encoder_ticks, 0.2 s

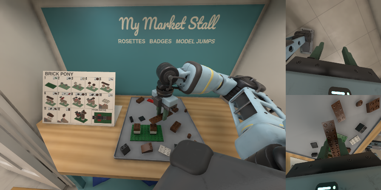R joints 126 81 -80 128 -80 102 -29, 373 -371 965, -1 -1 -100, -98 21 1, 31. L joints 22 15 -69 25 -133 21 -157, -33 293 260, -32 0 -95, 1 100 0, 60. Torso joints 362. Base. Head -45 31. Camera 193 -64 1287, 61 -61 -52, -71 -71 0
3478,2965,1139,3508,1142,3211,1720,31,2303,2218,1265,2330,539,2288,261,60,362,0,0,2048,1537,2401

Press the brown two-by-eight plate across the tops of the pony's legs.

3507,2858,1098,3479,1143,3185,2029,0,2301,2225,1264,2347,523,2293,281,60,361,0,0,2048,1537,2401
